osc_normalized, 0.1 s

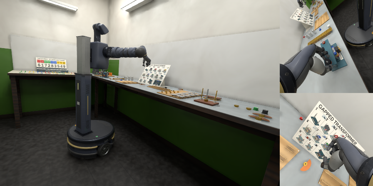R 455 -395 1038, 0 0 -100, 99 -14 0, 14, tips 18 26 106, 17 67 108, 7 43 74, -10 40 66, -22 39 59. L 529 469 929, 0 -1 -100, 9 100 -1, 28, tips 20 -25 124, 25 -69 125, 5 -66 124, -10 -41 57, -22 -41 52. Base. Camera -883 -1252 1025, 81 55 -19, 57 -81 8

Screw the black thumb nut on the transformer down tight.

[0.000, 0.000, 0.000, 0.000, 0.000, 0.000, 0.72, 0.000, 0.000, 0.000, 0.000, 0.000, 0.000, 0.000, 0.000, 0.000, 0.000, 0.000, 0.000, 0.000, 0.000, 0.000, 0.000, 0.000, 0.000, 0.000, 0.000, 0.000, 0.30, -0.004, -0.006, 0.001, 0.000, 0.000, 0.000, 0.000, 0.000, 0.000, 0.000, 0.000, 0.000, -0.003, -0.003, 0.008, 0.000, 0.000, 0.000]
